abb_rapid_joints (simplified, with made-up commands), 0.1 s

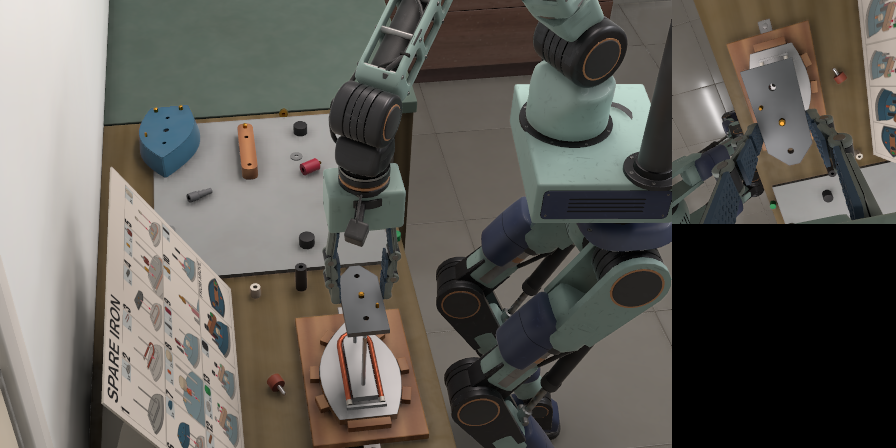R joints -29 31 27 93 -16 60 -37, 373 389 963, 0 0 -100, 99 13 0, 55. Torso joints 321. Base. Camera 420 1418 1988, -1 -75 -66, -100 1 1
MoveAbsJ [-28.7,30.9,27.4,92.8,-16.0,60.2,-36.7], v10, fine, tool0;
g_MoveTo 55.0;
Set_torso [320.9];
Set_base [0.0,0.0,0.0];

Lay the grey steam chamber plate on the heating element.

MoveAbsJ [-28.9,31.7,27.1,93.7,-16.5,58.5,-36.4], v100, fine, tool0;
g_MoveTo 42.6;
Set_base [-0.1,0.0,0.0];
